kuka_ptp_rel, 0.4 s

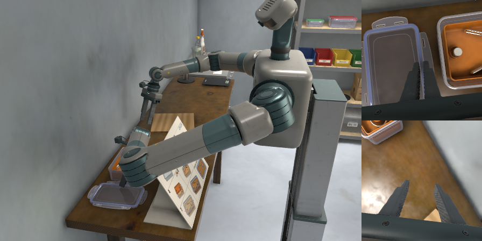R joints 70 55 -80 86 -93 65 -23, 693 -362 129, 21 27 -94, 78 -62 0, 56. L joints 68 23 -95 96 -134 75 83, 660 72 34, 37 2 -93, 5 -100 0, 8. Torso joints 911. Base. Camera 142 1137 907, 21 -87 -44, -97 -22 -2

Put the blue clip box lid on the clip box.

R: PTP_REL {A1 0.00, A2 -0.04, A3 -0.01, A4 -0.07, A5 0.01, A6 0.01, A7 -0.02}
R: GRIP(55.2)
L: PTP_REL {A1 4.29, A2 2.16, A3 2.02, A4 4.97, A5 5.26, A6 2.15, A7 -5.63}
L: GRIP(0.0)
